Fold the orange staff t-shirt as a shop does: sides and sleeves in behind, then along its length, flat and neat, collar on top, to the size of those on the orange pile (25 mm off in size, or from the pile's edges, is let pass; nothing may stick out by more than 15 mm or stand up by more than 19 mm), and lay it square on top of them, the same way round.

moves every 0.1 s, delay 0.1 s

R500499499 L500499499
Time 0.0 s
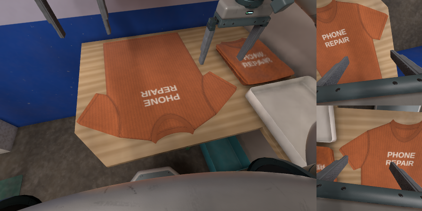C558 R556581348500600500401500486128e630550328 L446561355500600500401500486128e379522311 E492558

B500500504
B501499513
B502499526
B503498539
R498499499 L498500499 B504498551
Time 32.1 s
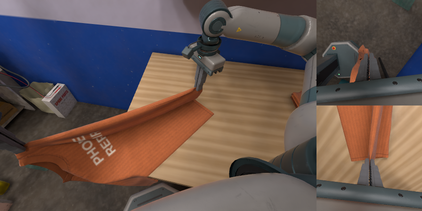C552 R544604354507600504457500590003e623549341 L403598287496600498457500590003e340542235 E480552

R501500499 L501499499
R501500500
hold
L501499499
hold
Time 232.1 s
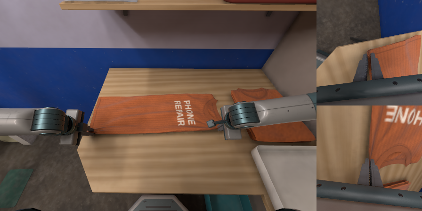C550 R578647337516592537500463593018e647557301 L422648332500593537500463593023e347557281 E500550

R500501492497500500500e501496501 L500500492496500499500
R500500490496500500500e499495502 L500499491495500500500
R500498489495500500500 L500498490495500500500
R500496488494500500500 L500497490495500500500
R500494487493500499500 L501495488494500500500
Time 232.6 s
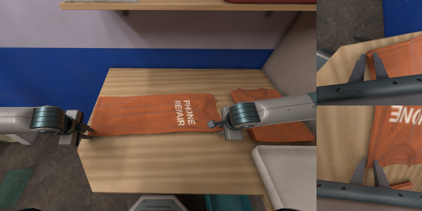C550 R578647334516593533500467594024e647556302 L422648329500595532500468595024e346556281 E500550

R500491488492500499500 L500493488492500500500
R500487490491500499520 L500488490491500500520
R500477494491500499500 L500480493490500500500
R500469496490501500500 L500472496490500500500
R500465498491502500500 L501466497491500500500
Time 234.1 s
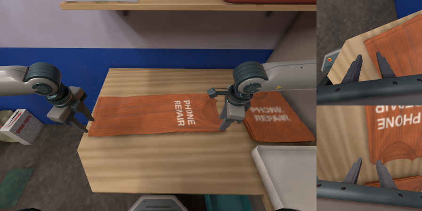C550 R570626331509599508525490596044e645541304 L429627329504600506524493597044e350543288 E500550

R462490500498514507500 L532489517496515499500
R458492501499514507500e476496524 L536491519497515499500
R456493501499514507500 L539492520497514498500
R454494501499513506500 L540493521497514498500
R454495501498512506500 L540494521497513499500e535495538
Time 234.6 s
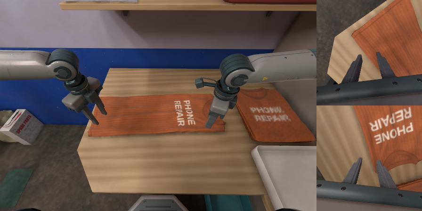C550 R555623331502600505544495590044e637540312 L442623336506600500542497591044e360540301 E500550

R457496500498511505500 L537495520497512499500e535495535
R462497500499509505500 L533497517498510499500e532497530
R469498500500507504500 L527498514498508499500e525499523
R476498499500506503500 L521499510499506499500e521500518
R485499499 L514499506
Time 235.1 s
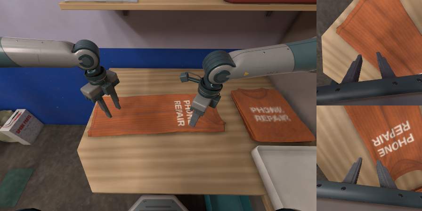C550 R540622332497600503555499583044e626540321 L454622343507600495555500584044e372538314 E500550

hold
hold
R499499499
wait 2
R499499500 L499499499
L498499499 B500500499
R498499501500499500500 L497499499 B499501497
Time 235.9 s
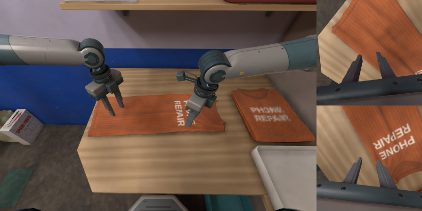C550 R537622332496600503557500582044e623540323 L457622345507600495557500582044e375538316 E500550

R497499501 L496499498500499500500 B499501495
R495499502500498500500 L495499497 B499501493
R493499503500498500500 L493499497500498500500 B499501492
R492500504500497500500 L492499497500497500500 B498502490
R491499505500497500500 L489499497500497500500 B498502488
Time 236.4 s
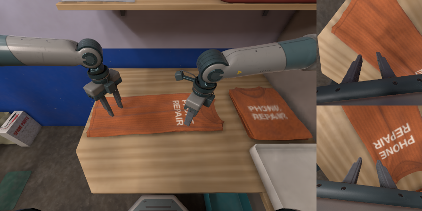C550 R536622333496600503556500583044e622540324 L456622344508600495556500583044e374538315 E500550

R489499505500497500500 L488499496500496500500 B498503487
R488499506500496500500 L487499496500496500500 B498503486
R487500507500496500500 L486499495500496500500 B497503484
R486499507500495500500 L484499495500496500500 B497503483
R485499508501495501500 L484499494500495500500 B497503482
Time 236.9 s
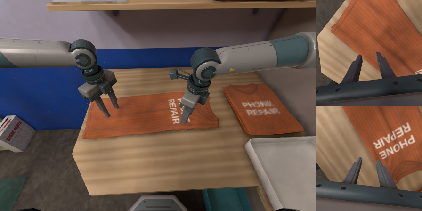C550 R532622335496600502552500585044e618540326 L451622343508600495552500586044e370538312 E500550

R484499508501495501500 L482499493500495500500 B497503480
R482500509501495501500e482498509 L482499493500494500500 B496504479
R481499509500494500500e481497510 L481499492500494501500 B496504478
R480499509500494500500 L480499492500494501500 B496504477
R479499509500494500500 L479499491500494500500 B496504477
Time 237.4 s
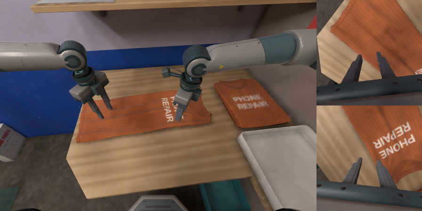C550 R525622339495600502546500589044e612540329 L444622341508600496546500589044e364539306 E500550

R479500509500494500500 L479499491500494500500e485501482 B496505476
R478499508500493500500 L478499490500493500500e485500481 B496505475
R477499508500493500500 L478499489500493500500e486500481 B496505475
R477499508501493500500 L478499489500493500500 B496504475
R476499508501493500500 L478499488500493500500 B496504474
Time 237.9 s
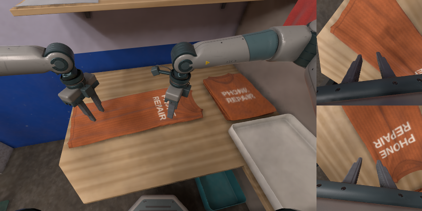C550 R517622342495600501539500592044e604540333 L436622338509600496538500592044e358539299 E500550

R476499508501493501500 L478499488500493500500 B495505474
R476499507500493501500 L478499487500493501500 B495505474
R475499506500493501500 L478499486500493501500 B496505474
R476499506500493500500 L479499486500493500500 B496505475
R477500506500493500500 L480499487500493500500 B496505475
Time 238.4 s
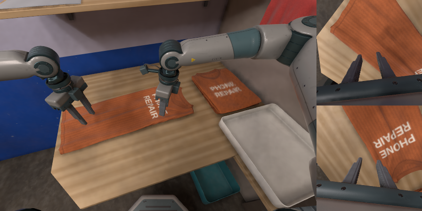C550 R508622346495600501530500595044e595541337 L427622334509600497529500596044e352541290 E500550

R476499505500493500500 L480499487500493500500 B496504475
R477499504501493500500 L481499486500494500500 B496504476
R478499504501494500500 L482499486500494500500 B496504477
R478499503501494500500 L483499486500494500500 B496504477
R478499503500494501500 L483499486500494501500 B496504478
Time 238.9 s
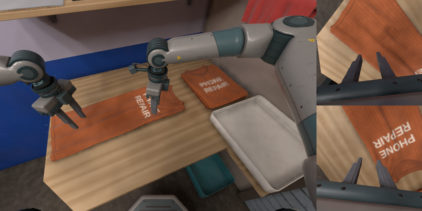C550 R499622348495600501521500598044e586541339 L420622329509600498521500598044e346542279 E500550

R479499502500494501500 L484499487500494501500 B496504479
R481499502500495501500 L485499487500495501500 B497504480
R482499501500495500500 L487499487500495500500 B497504482
R483499502500495500500 L488499488500495500500 B497503483
R484499501500495500500 L488499488500495500500 B497503484
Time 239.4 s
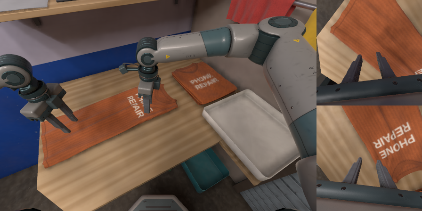C550 R491622349495600500514500599044e578542341 L413622324509600499514500599044e343544271 E500550

R486499500501496500500 L490499489500496500500 B497503485
R488499500501497500500 L491499490500496500500 B498503487
R488499500501497500500 L492499491 B498502489
R490499500500497500500 L493499492499497500500 B498501490
R492499500 L494499493 B498501491
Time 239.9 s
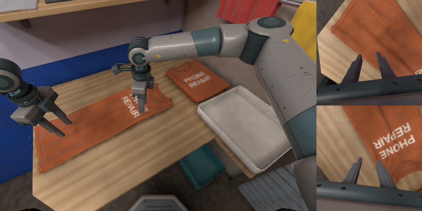C550 R485622350495600500508500600044e572543341 L409622320509600500508500600044e341546264 E500550

R494499499500498501500 L496498494500498500500 B499501493
R496499499 L497499495 B500501495
R496499499 L498499497
R498499499500499500500 L499499498500499500500
hold
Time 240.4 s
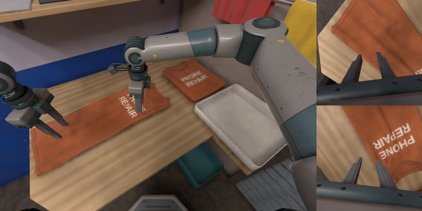C550 R482622350495600500506500600044e570543342 L407622319509600499506500600044e340546261 E500550

R501499499
hold
hold
R501501499 L501500499
R501506499e499508500 L501506499e500507502
R501515499e498517500 L501515499e500515502
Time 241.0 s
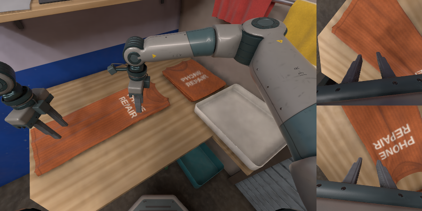C550 R482622350495600500505500600044e569543342 L407622318509600499505500600044e339547260 E500550

R501525499e498526500 L501525499e500523502
R501531499e498532500 L501531500e500529502
R501533499e498534500 L501532500e500531502
R501530499e499532500 L501530499e500532501
R501522499e499526500 L501522499e500528501
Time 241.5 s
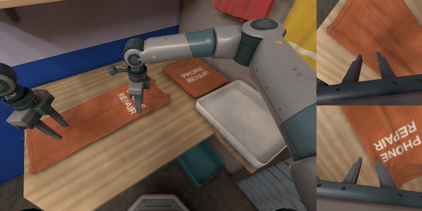C550 R482623350495600500505500600044e569542342 L407623318510600499505500600044e340545261 E500550

hold
hold
hold
hold
hold
R496500498500502500504 L502499505500502500504
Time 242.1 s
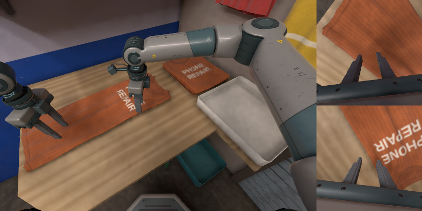C550 R482622350495600500505500600044e569543342 L407622318509600499505500600044e339547261 E500550

R491500497500504500500 L504499512500504499500
R484500495500507500500 L506499523499507498500
R478499494500510501500 L508499532498510497500
R472499492501513501500 L510500541498513496500
R468499491501516501500 L512500547498516496500e519492548
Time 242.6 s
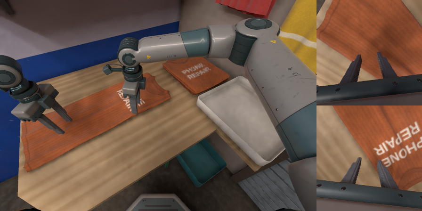C550 R477622349495600500513501599048e565543342 L408622326512599497512502599048e341546266 E500550

R465500491501517501500 L514499549498517495500
R465500491501518501500 L514499549498518495500
R466500492501518501500 L514499546498518495500
R468500492500518501500 L514500543498518495500
R470501492500518501500 L514500540498518495500
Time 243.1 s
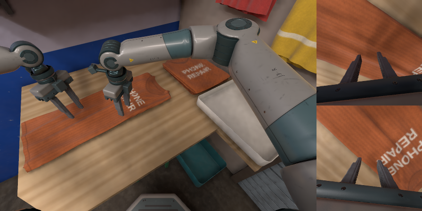C550 R464622346494600502535500594048e553543341 L413622344517598490535504594048e348544283 E500550

R471501493500519501500 L514500537498518495500
R473501494501519501500 L513500534498518495500
R475501494501519501500 L513501530498518495500e526503536
R477502495501518501500 L513502527498518495500e525501532
R479502496501518501500 L512501524498519495500e526503532
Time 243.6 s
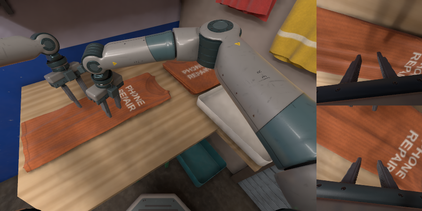C550 R453623344494600504557500582048e542544339 L418623358520596482556504583048e357545298 E500550

R481502497501518501500 L511501520498519495500
R482502497501518501500 L511502517498518495500
R484503498501519501500 L510503514498518495500
R486504498501518501500 L510503511498518495500
R488505499501515501500 L509504508498515496500
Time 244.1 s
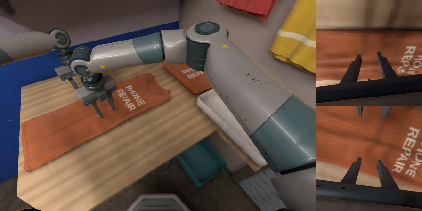C550 R445624343495600506575500566048e534544337 L422624365521594473575502566048e366546308 E500550

R490506500500512501500 L508506504498512497500
R492509500 L508509501
R494512500 L507511499
R496514500 L507513497
R497514500 L506512496
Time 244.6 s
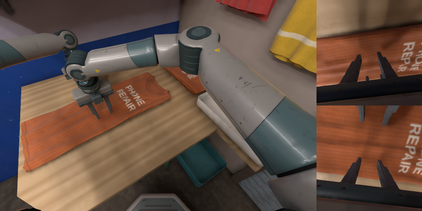C550 R442628343495600507583500556048e529546336 L424627367521593469583500556048e371549313 E500550

R498512500 L505510496
R499509500 L504508496
hold
hold
hold
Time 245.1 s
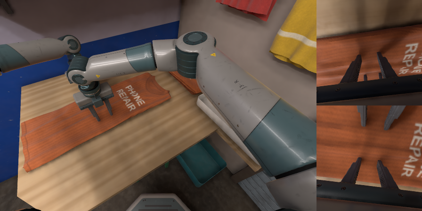C550 R441632343495600507583500556048e528549336 L426631366521593469583500556048e371551313 E500550

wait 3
L502499499
hold
hold
R501500499 L502499499
R501501500 L502500498
R501502500 L502501498
R501503500 L502502498
R501503499 L502503498
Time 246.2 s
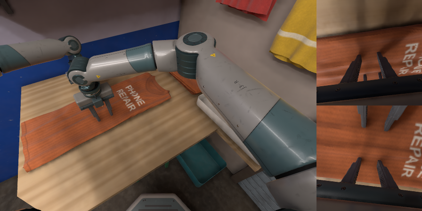C550 R441633344495600507583500556048e528550336 L426632365521593469583500556048e371551314 E500550

R501504499 L502503498
R501504499 L502503498
R501504499 L502503498
R501504499500500500493 L502503497500500500493
R501504499 L502503497
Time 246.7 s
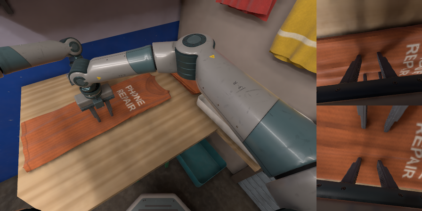C550 R441634344495600507583500556048e528551336 L427633365521593469583500556048e371552314 E500550

R501505499 L501502497500500500490
L501502498
R501503499500500500495 L500502499500500500504
hold
hold
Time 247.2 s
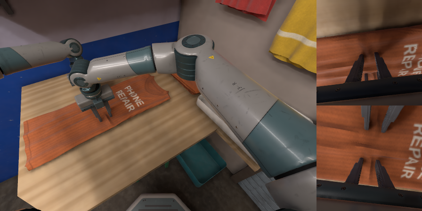C550 R440635344495600507583500556037e527551336 L427634365521593469583500556037e371553314 E500550

L501502498
R501503499500501500494 L501502498500500500494
hold
hold
L500502499
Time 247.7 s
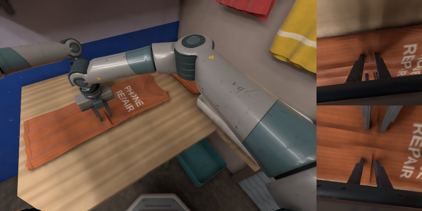C550 R440635344495600507583500556032e527551336 L427634365521593469583500556032e371553314 E500550

R501503499500500500494 L500502499500500500494
hold
hold
hold
R501503500500500500494 L501502498500500501495
hold
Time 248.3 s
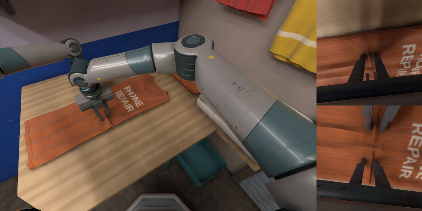C550 R440635344495600507583500556021e527551336 L427634365521593469583500556021e371553314 E500550

hold
L500502499
R501502499500500500494 L500502499500501500494
hold
R501503499
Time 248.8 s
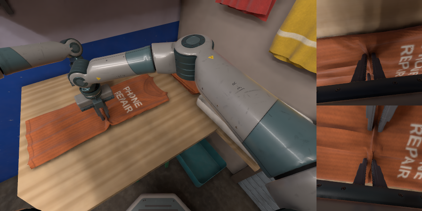C550 R440635344495600507583500556015e527551336 L427634365521593469583500556016e371553314 E500550

L500502498500500500500
R501503500500500500495 L501502498500500500494
hold
hold
hold
R501503499500500501496 L500502499500500500497
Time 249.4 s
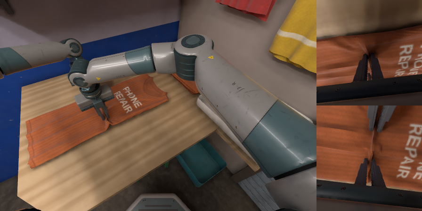C550 R440635344496600507583500556011e527551336 L427634365521593469583500555010e371553314 E500550

hold
hold
L500503498
hold
L500502498
hold
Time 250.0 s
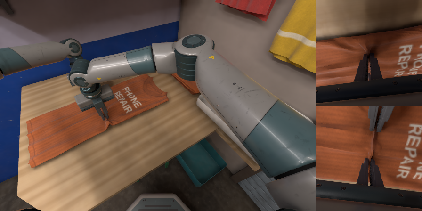C550 R440635344495600507583501556006e527551336 L427634365521593469583499556007e371553314 E500550

hold
R501504500500500500490 L500503498
hold
R501503499
hold
hold
L500502498
hold
hold
L500503498
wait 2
L500502498
R502504500
hold
L500503498
R501503499
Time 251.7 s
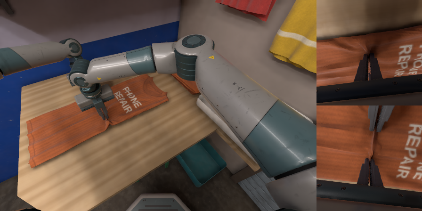C550 R440635344495600507583501556004e527551336 L427634365521593469583499556007e371553314 E500550

hold
hold
hold
hold
L500502498
hold
hold
L500503498
hold
hold
hold
L500502498
hold
hold
L500503498
hold
hold
L500502498
hold
hold
L500503498
hold
hold
hold
L500502499
hold
L500503498
hold
hold
L500502498
hold
L500503498
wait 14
L501499499500500500500
hold
hold
hold
L501499499
hold
hold
hold
hold
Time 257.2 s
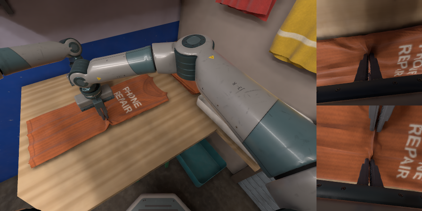C550 R440635344495600507583500556004e527551336 L427633365522593469583499556007e371553313 E500550

L501500499500500500506
hold
hold
hold
L500499499500500500494
L500499499500500500494
